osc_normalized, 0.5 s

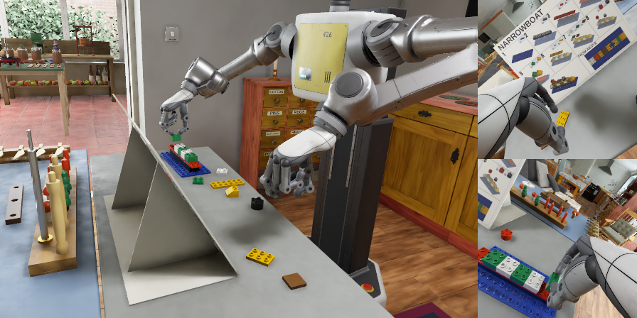R 536 -220 87, 1 13 -99, 100 -6 0, 8, tips 17 34 123, 18 67 124, 7 48 68, -11 46 61. L 549 380 114, 0 0 -100, -98 20 0, 16, tips 16 -28 123, 17 -74 124, 6 -47 80, -11 -43 71. Base. Camera 985 863 414, -52 -79 -33, -85 53 5

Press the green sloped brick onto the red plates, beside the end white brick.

[-0.018, 0.009, -0.057, 0.021, 0.000, -0.004, 1.00, -0.006, -0.031, 0.010, -0.007, 0.031, 0.013, 0.000, 0.000, 0.000, 0.000, 0.000, 0.000, 0.000, 0.000, 0.000, 0.000, 0.000, 0.000, 0.70, 0.000, 0.000, 0.000, 0.000, 0.000, 0.000, 0.000, 0.000, 0.000, 0.000, 0.000, 0.000, 0.000, 0.000, 0.000]
